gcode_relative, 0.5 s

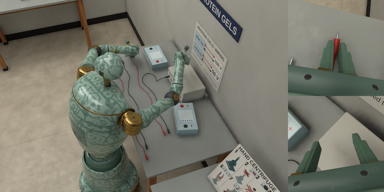R 756 9 194, 54 36 -76, 55 -83 0, 60. L 631 481 28, 25 62 -75, 93 -37 0, 10. Base. Camera -352 -916 1495, 41 50 -76, 77 -64 -1

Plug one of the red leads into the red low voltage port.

T2 G91 G1 X-15.8 Y-53.4 Z84.9 A-0.1 B-0.2 C-15.6 S0.0
